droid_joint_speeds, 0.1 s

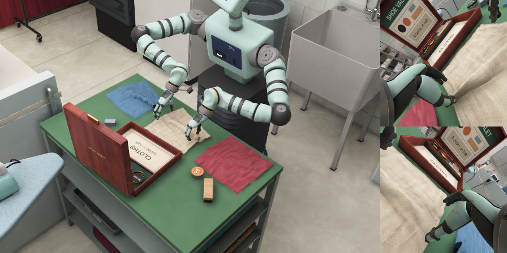R joints 98 42 -88 115 77 -98 135, 505 -36 843, 1 0 -100, 100 -6 1, 80, tips 12 -7 104, 17 85 105, 4 85 105. L joints 66 61 -57 123 70 -95 102, 516 161 843, 0 0 -100, -100 6 0, 40, tips 12 -13 105, 18 -65 106, 4 -67 105. Torso joints 171. Base. Camera 1519 1047 2100, -55 -50 -67, -70 72 4

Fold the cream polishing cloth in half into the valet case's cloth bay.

[-0.13, -0.07, -0.06, -0.06, -0.19, 0.04, 0.03, 0.01, 0.000, 0.000, 0.000, 0.000, 0.000, 0.000, 0.000, 0.000, 0.000, -0.14, -0.06, -0.05, -0.07, -0.23, 0.13, -0.06, 0.66, 0.010, -0.073, -0.010, 0.000, 0.050, -0.010, 0.000, 0.037, -0.010, 0.000, 0.000, 0.000, 0.00]
